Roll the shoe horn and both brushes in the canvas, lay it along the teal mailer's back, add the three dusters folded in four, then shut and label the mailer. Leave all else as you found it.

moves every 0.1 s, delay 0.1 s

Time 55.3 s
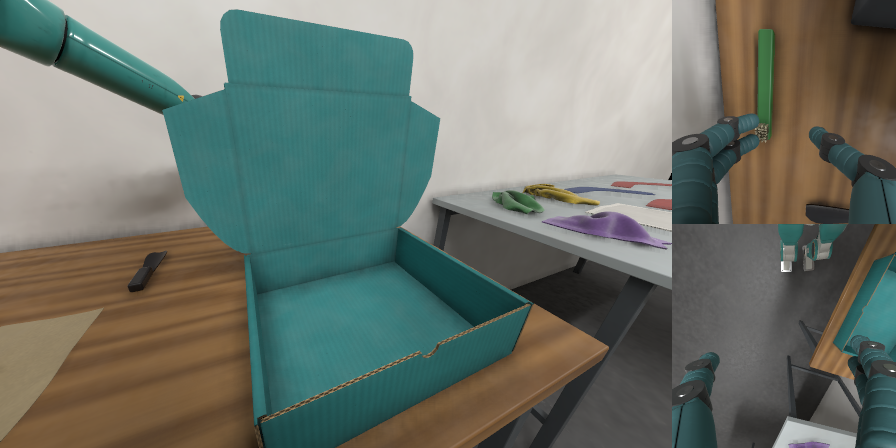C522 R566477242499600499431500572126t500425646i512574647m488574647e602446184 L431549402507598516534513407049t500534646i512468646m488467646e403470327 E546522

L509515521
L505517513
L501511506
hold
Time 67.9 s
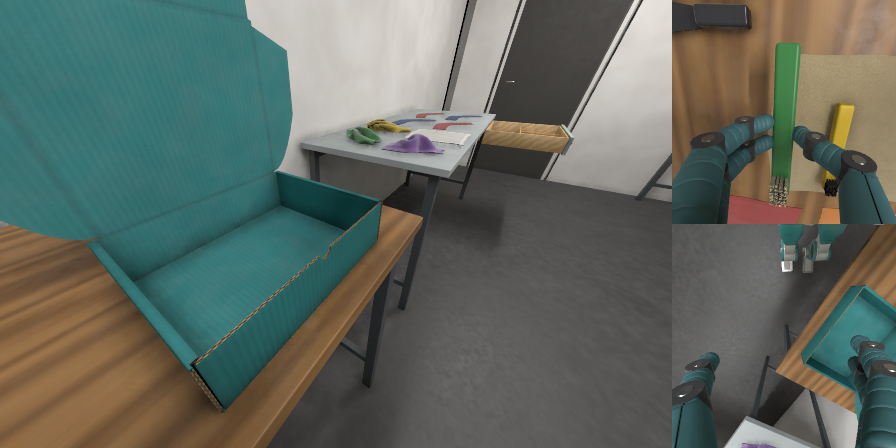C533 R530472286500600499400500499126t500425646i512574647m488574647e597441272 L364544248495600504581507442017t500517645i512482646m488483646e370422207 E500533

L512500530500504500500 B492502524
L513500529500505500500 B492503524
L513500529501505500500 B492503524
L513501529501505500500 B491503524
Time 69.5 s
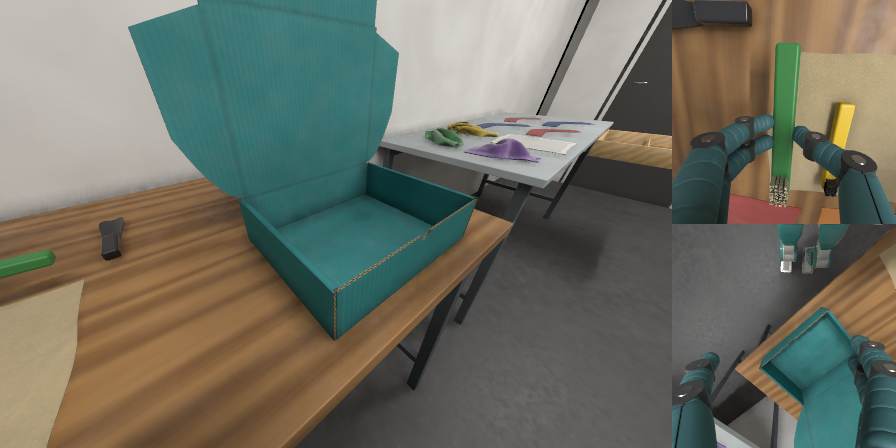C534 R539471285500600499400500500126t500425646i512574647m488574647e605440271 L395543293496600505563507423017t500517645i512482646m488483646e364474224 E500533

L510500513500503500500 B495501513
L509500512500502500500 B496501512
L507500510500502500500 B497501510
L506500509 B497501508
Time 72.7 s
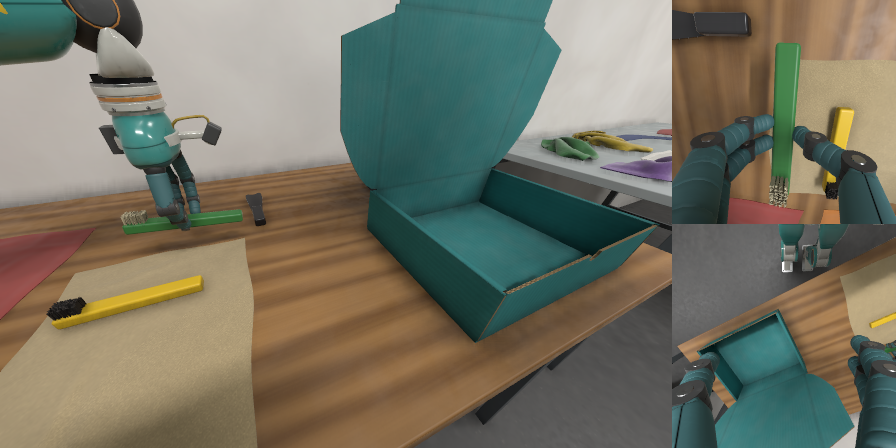C533 R533471287500600499400500499126t500425646i512574647m488574647e600440273 L440543326497600506536507407017t500517645i512482646m488483646e392493267 E500533

L532500510500505500500 B498510524
L533499509500505500500 B498510524
L533499509500505500500 B499510524
L532500509500505500500 B499510524
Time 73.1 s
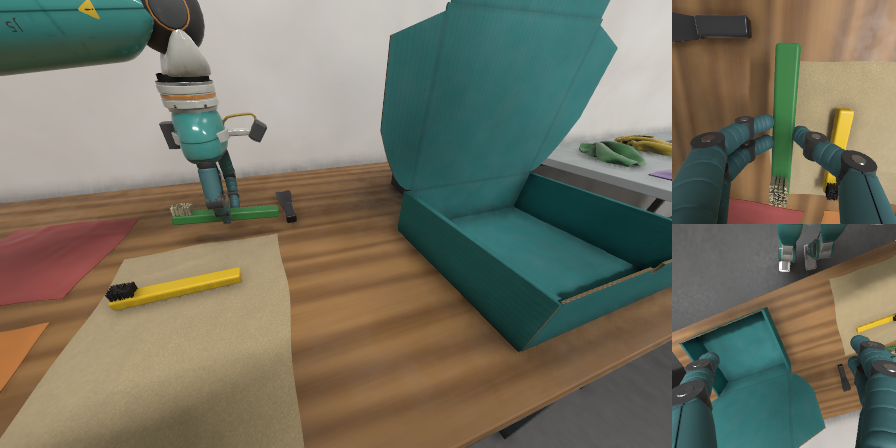C533 R531467290500600499400500499126t500425646i512574647m488574647e598437275 L453540333498600506529507404017t500517645i512482646m488483646e402490278 E500533

L533500509500505500500 B498510524
L532500507501505500500 B498509524
L532499505501505500500 B499509524
L532500505500505500500 B499509523
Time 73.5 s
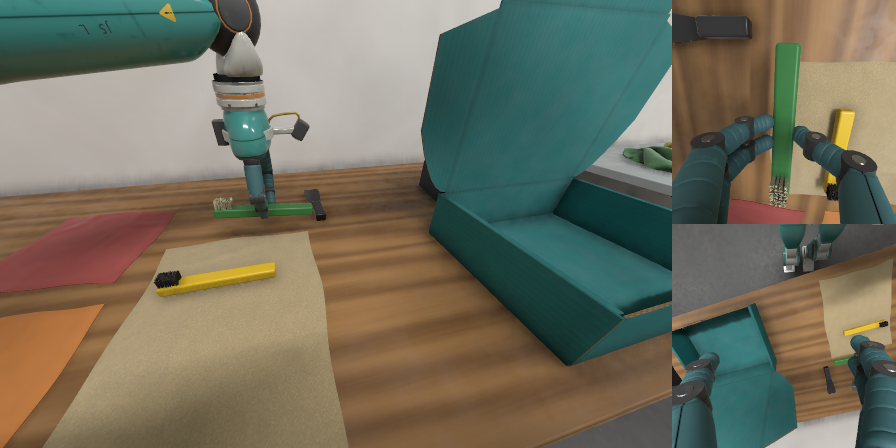C533 R532472287500600499400500500126t500425646i512574647m488574647e599441272 L469544334498600507521507402017t500517645i512482646m488483646e414493281 E500533

L531500506500504499500e528500507 B498509522
L529500504500504499500e527501505 B498509522
L529499503500505500500 B499509521
L527500503501504500500 B499509520
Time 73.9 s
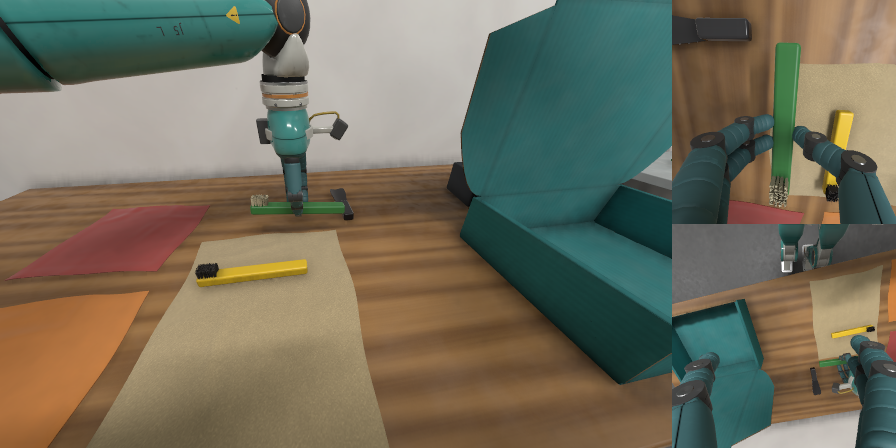C533 R534473288500600499400500498126t500425646i512574647m488574647e602443275 L484546337499600507515507401017t500517645i512482646m488483646e429494284 E500533

L527501503501504500500 B499508519
L525500502500504500500 B499507518
L525499501500504500500 B499507517
L523500501500503500500 B499507517
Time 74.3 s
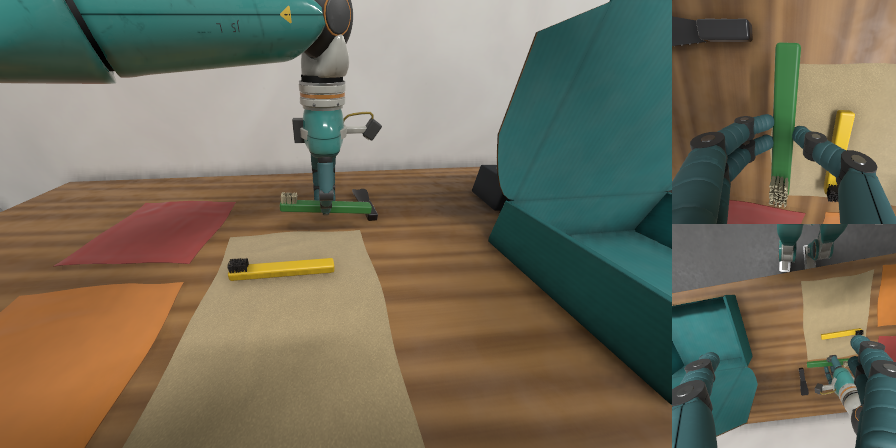C533 R531471290500600499400500499126t500425646i512574647m488574647e598440276 L492543340499600507509507401017t500517645i512482646m488483646e436489287 E500533

L521500501500503500500 B499507516
L519499501500503500500 B499506514
L518499500500503500500 B499505512
L516500500500502500500 B499504511
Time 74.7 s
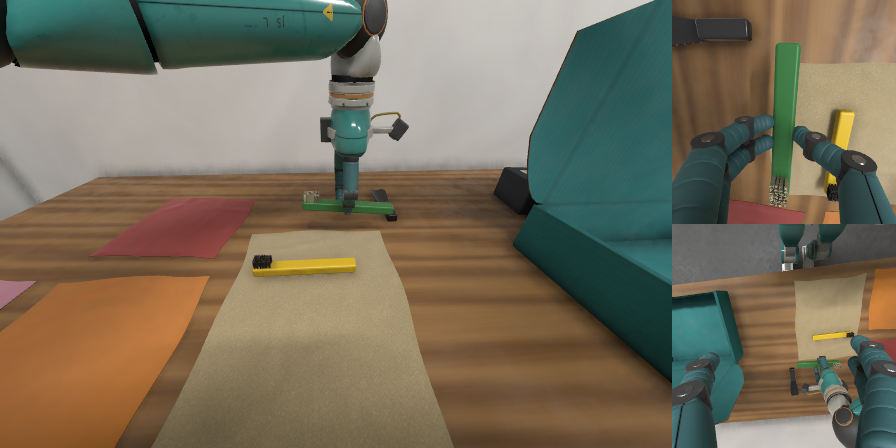C533 R534471286500600499400500499126t500425646i512574647m488574647e601441271 L505543337500600507504507400017t500517645i512482646m488483646e449488284 E500533

L514500500501502500500 B499504511
L512500500 B499504509
L510500500500501500500 B500503507
L508500499 B500503506
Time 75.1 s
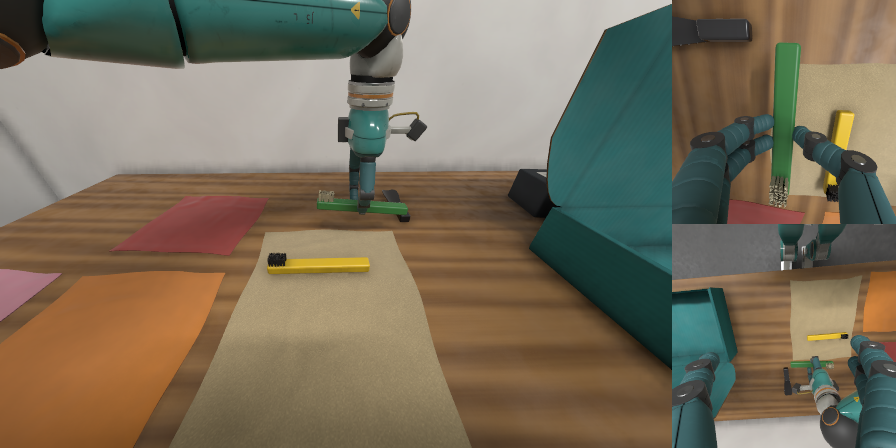C533 R541469287500600499400500500126t500425646i512574647m488574647e608439272 L516542338500600507501507400017t500517645i512482646m488483646e460485285 E500533

L507500500500501500500 B500502505
L504500500
L502499500500501500500 B500500501
Lt500488496i500511496
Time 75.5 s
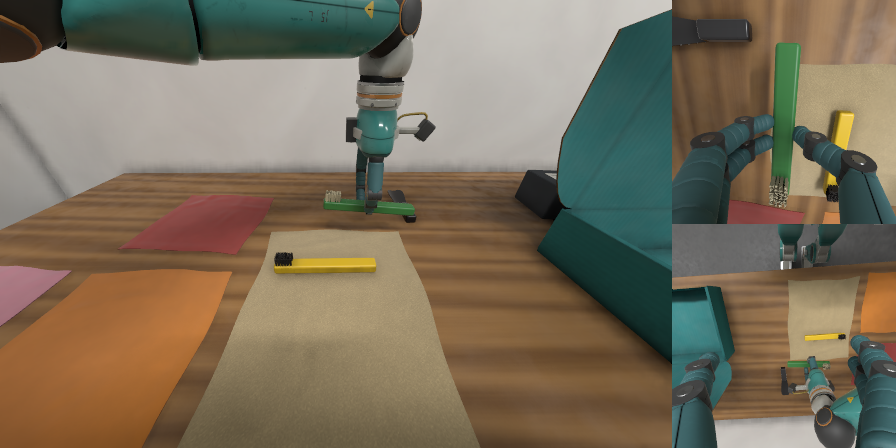C533 R535471286500600499400500500126t500425646i512574647m488574647e602441272 L513544337500600507500507400017t500517645i512482646m488483646e457486284 E500533

hold
hold
R500505505501500500500t500505500i500495500m500495500e502497498 L496500494
R501511511t500512500i500488500m500488500e504495495 L492500488500500499500
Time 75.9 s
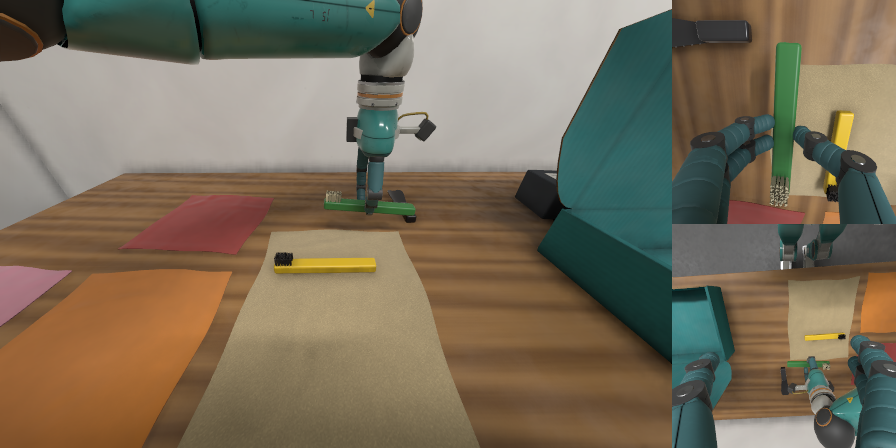C533 R535472287500600500400500500126t500426646i512573647m488573647e602440271 L512543336500600507500507400017t500517646i512483646m488483646e455486284 E500533

R502518519502500500500e505495494 L487501481500500498500
R503522525504500500500t500510499i500489499m500489499e504500497 L484500476501500498500
R503529530505500500500t500507499i500489499m500489499e503511503 L482504472500499498500
R503532534505499500500t500506500i500489500m500489500e501517506 L481504472500499498500
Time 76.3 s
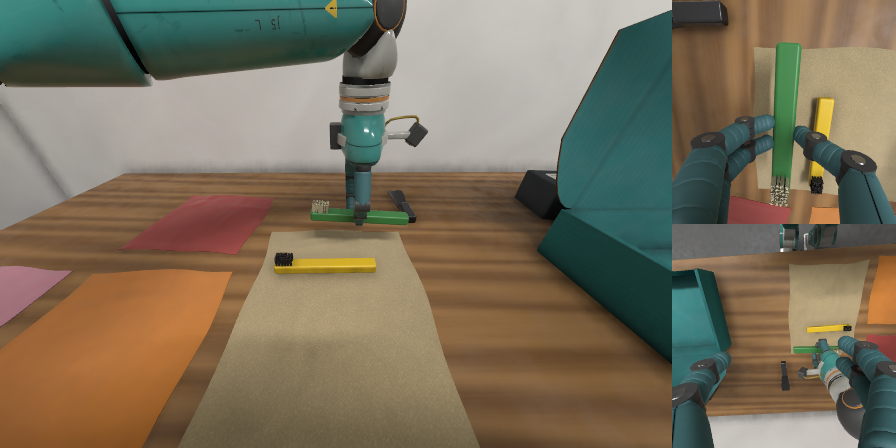C533 R536483298500600504400500500101t500439645i512558647m488558647e604441271 L506545326503600508500508400017t500517646i512483646m488483646e440493284 E500533

R503532535505499500500t500506500i500488500m500488500 L482503474500499497500
R503533534505500500500t500506500i500487500m500487500 L485504476500500497500
R502535534505500500500t500507500i500488500m500488500 L488505480500500498500
R502534535505500500500t500508500i500488500m500488500 L490505485500500498500
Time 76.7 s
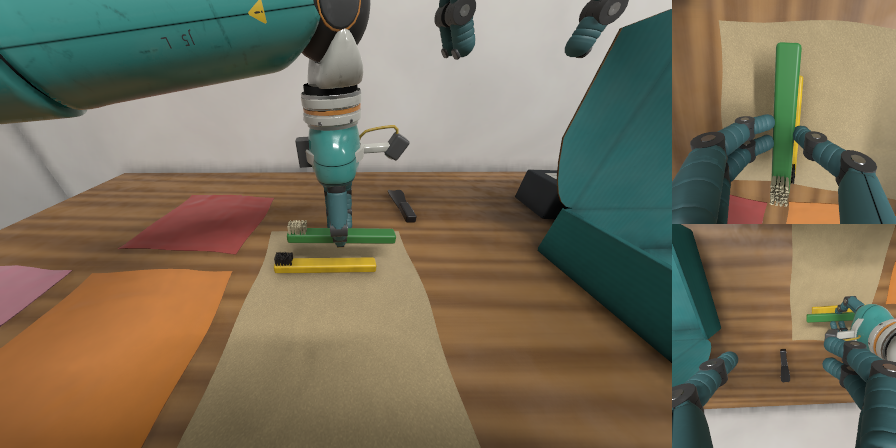C533 R537497313500599511400500499080t500446645i512543646m488543646e603450274 L499546316507599509502509400017t500517646i512483646m488483646e427498281 E500533

R502534535505500500500t500509500i500488500m500488500 L493506489
R502535535504500500500t500509500i500495500m500495500 L494507491
R501534534503500500500t500509500i500495500m500495500 L495508492499500500500
R501533533503500500500t500509500 L495509493
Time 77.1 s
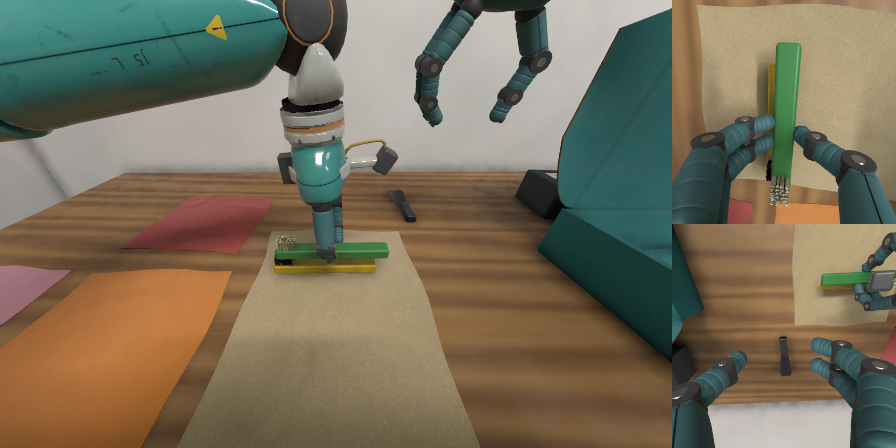C533 R538512329500599516400500498061t500457646i512534647m488534647e599458278 L496549311508599509502509400017t500517646i512483646m488483646e423500279 E500533

R501531531504500500500t500501500i500499500m500499500 L496509495
R501526526t500506499i500493499m500493499 L498508497
R500519519502500501500t500503500i500499500m500499500 L499506498
R500514513t500505500 L500504499
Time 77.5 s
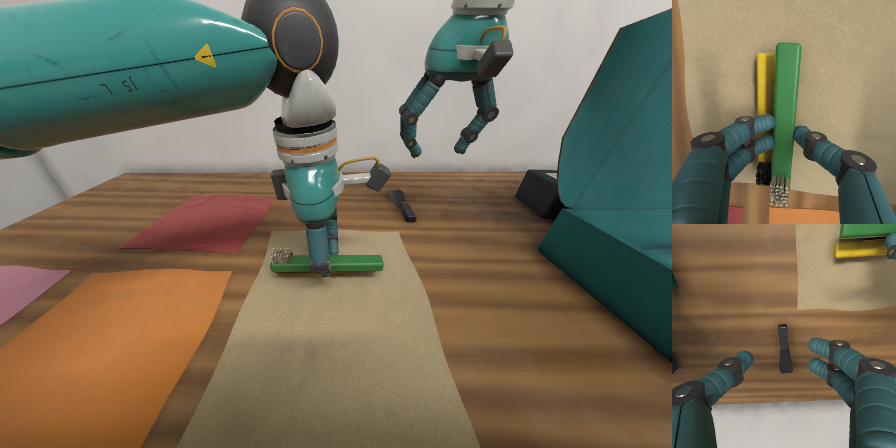C533 R539524341500598519400500498050t500463645i512530646m488530646e595465280 L495553310508599509502509400017t500517646i512483646m488483646e421502277 E500533

R500507507501500500500t500502500i500501500m500501500
Rt500509499i500494499m500494499
Rt500503500i500501500m500501500
Rt500505500i500497500m500497500 L500500500
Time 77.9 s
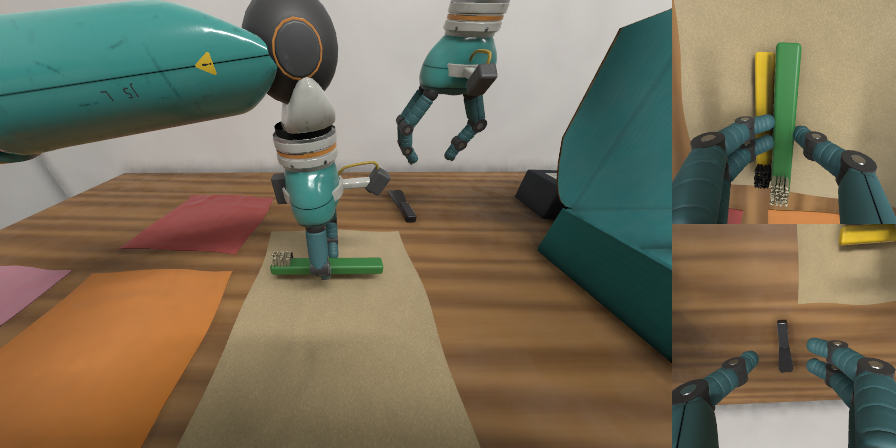C533 R539526342500598520400500498044t500468645i512529646m488529646e594466281 L495553310508599509502509400017t500517646i512483646m488483646e421503277 E500533

Rt500498501i500503501m500503501
L500501500t500487495i500509497m500510497
L500502500
Rt500499500 L500504500
Ri500501500m500501500 L500505500
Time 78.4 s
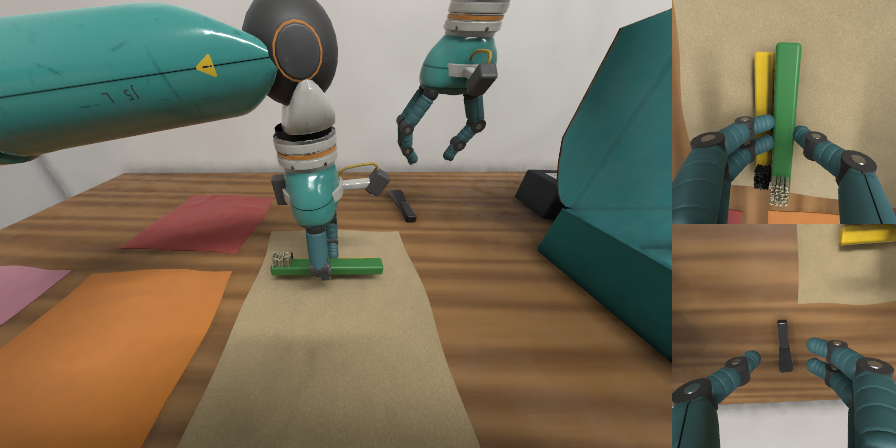C533 R539526342500598520400500498046t500467646i512531647m488531647e594466281 L495554310508599509502509400017t500517646i512483646m488483646e421503277 E500533

L500504500
L500503500
hold
hold
